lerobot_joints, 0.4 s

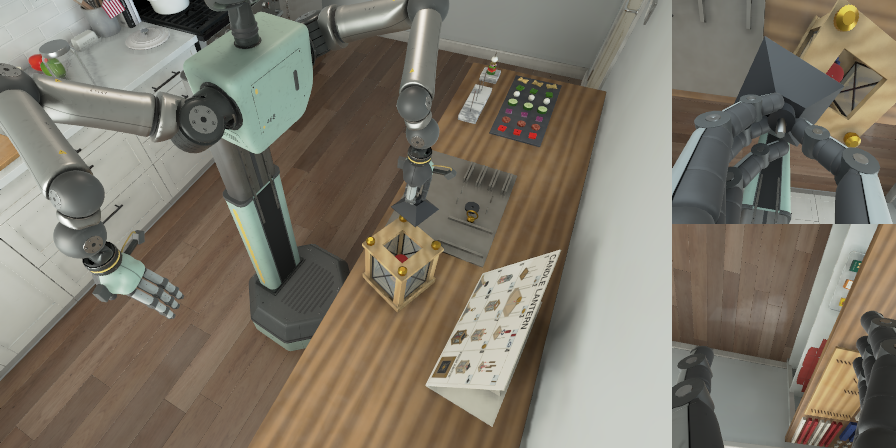R joints 41 138 -50 121 -72 30 67, 201 -594 423, 1 0 -100, 91 41 1, 126, tips 0 -75 145, 23 74 147, 0 74 147, -23 74 147. L joints 113 14 -115 97 -70 20 -90, 523 54 318, 0 3 -100, 16 -99 -3, 16, tips 0 15 144, 23 -10 147, 0 -19 146, -23 -1 143. Torso joints 930. Base. Camera 807 -660 1188, -38 47 -80, 82 56 -6
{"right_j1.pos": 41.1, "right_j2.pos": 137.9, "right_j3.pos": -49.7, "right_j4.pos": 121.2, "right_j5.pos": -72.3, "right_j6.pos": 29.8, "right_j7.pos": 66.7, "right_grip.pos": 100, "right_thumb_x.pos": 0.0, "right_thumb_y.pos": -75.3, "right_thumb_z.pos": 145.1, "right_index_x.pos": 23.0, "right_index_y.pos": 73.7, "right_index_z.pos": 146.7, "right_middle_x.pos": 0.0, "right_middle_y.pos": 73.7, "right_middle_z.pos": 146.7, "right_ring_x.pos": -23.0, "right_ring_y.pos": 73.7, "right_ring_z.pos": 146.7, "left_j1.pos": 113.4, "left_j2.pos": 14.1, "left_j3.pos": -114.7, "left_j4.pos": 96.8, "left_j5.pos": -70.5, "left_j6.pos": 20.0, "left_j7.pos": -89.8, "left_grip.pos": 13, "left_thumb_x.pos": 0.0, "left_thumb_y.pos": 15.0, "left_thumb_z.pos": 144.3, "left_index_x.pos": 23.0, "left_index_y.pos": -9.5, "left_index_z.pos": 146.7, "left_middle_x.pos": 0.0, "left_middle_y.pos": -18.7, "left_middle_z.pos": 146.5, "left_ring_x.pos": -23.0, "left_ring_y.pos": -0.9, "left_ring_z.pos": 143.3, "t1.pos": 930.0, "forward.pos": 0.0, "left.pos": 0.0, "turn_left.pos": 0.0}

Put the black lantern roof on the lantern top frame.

{"right_j1.pos": 41.2, "right_j2.pos": 138.0, "right_j3.pos": -49.5, "right_j4.pos": 121.4, "right_j5.pos": -72.4, "right_j6.pos": 29.9, "right_j7.pos": 66.9, "right_grip.pos": 100, "right_thumb_x.pos": 0.0, "right_thumb_y.pos": -75.3, "right_thumb_z.pos": 145.1, "right_index_x.pos": 23.0, "right_index_y.pos": 73.6, "right_index_z.pos": 146.8, "right_middle_x.pos": 0.0, "right_middle_y.pos": 73.6, "right_middle_z.pos": 146.8, "right_ring_x.pos": -23.0, "right_ring_y.pos": 73.6, "right_ring_z.pos": 146.8, "left_j1.pos": 111.0, "left_j2.pos": 1.1, "left_j3.pos": -114.0, "left_j4.pos": 83.1, "left_j5.pos": -70.6, "left_j6.pos": 23.2, "left_j7.pos": -91.7, "left_grip.pos": 1, "left_thumb_x.pos": 0.0, "left_thumb_y.pos": 3.2, "left_thumb_z.pos": 139.4, "left_index_x.pos": 23.0, "left_index_y.pos": -1.0, "left_index_z.pos": 143.1, "left_middle_x.pos": 0.0, "left_middle_y.pos": -8.8, "left_middle_z.pos": 142.9, "left_ring_x.pos": -23.0, "left_ring_y.pos": -0.7, "left_ring_z.pos": 143.2, "t1.pos": 930.4, "forward.pos": -0.1, "left.pos": 0.0, "turn_left.pos": 0.0}
